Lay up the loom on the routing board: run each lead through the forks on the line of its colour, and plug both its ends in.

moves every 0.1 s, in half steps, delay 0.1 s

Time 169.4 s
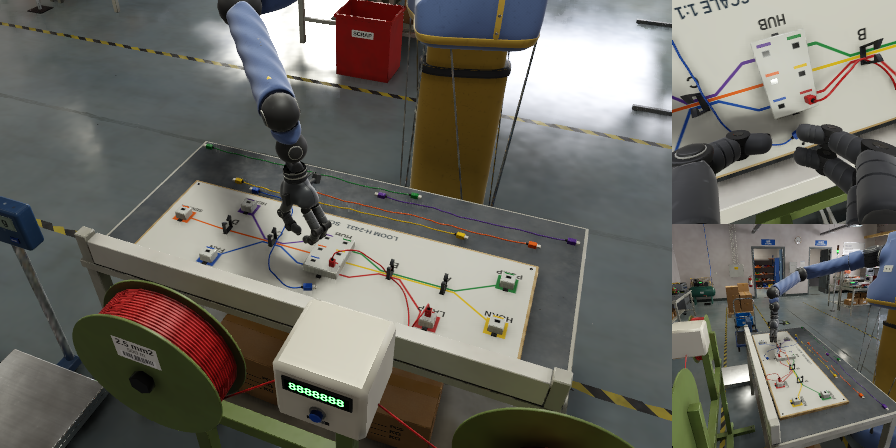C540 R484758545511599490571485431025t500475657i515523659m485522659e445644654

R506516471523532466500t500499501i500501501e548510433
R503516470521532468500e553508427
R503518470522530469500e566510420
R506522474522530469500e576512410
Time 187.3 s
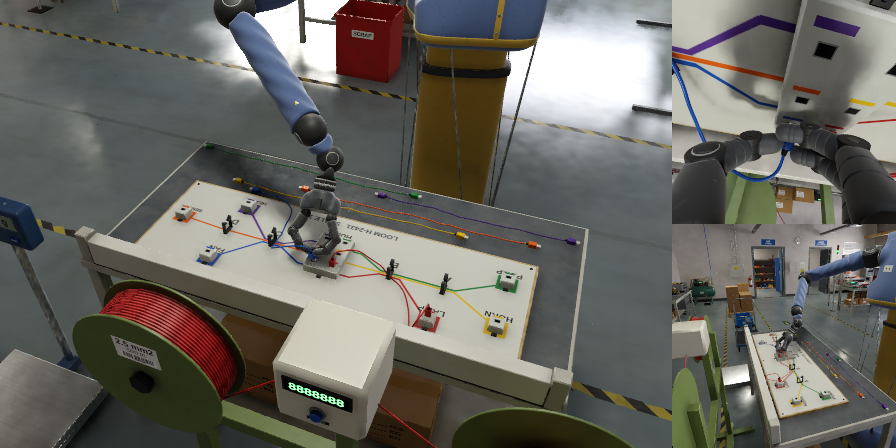C540 R488776550478577440596507474000t500488660i515500657m485518662e438652674

R502496503
Rt500510493i500498498m500486493
hold
hold
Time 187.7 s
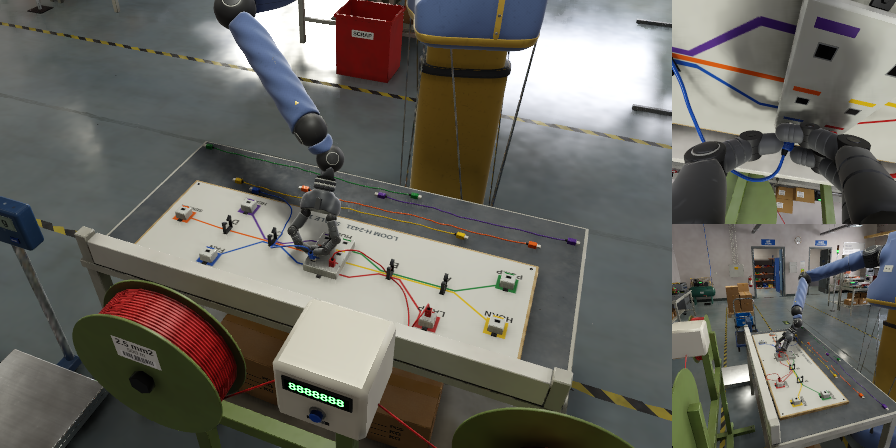C540 R488776550478577440596507474000t500488660i515500657m485518662e438652674

hold
hold
R497496500500498503500t500509494i500498499
R495498496
R493498497
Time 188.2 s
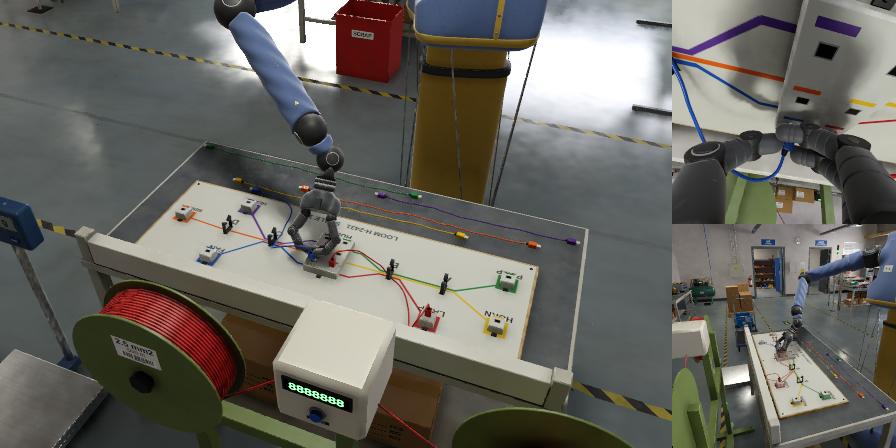C540 R487776550478577439596507474000t500488659i515500657m485518662e438652674

R494498499498502501500
R500498500495504511500t500510494
R505500504492506520500t500512493i500496498m500484492
R508500504492498520500t500514491i500495497m500482491
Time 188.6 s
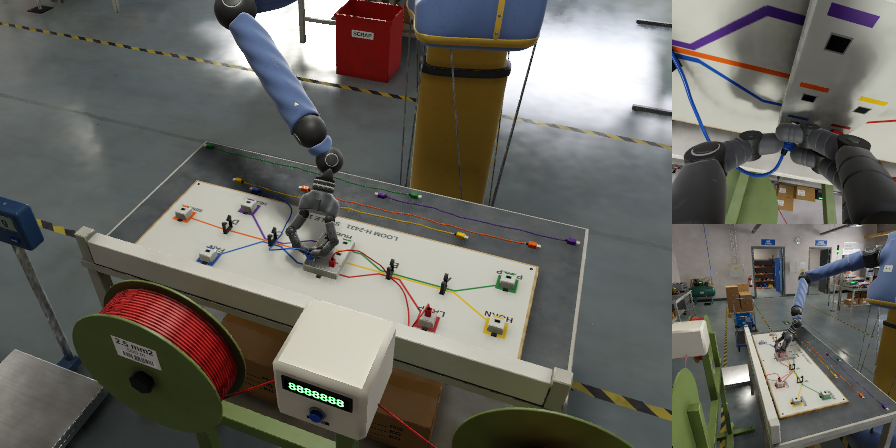C540 R486776549475575439596510473000t500488660i515500657m485518662e438653674

R508500504493490515500t500516490i500493496m500481490
R505500504494486512500t500517488i500492495m500479489
R505500504494488512500t500519486i500491493m500477487
R508502504492500513500
